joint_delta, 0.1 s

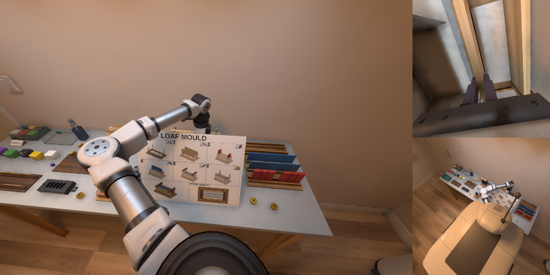R joints -58 94 90 99 87 90 50, 755 83 972, 0 2 -100, 100 -1 0, 13. Torso joints 690. Base. Camera 253 8 1487, 73 7 -68, 10 -100 0

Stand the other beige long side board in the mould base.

R501495509503511493497487
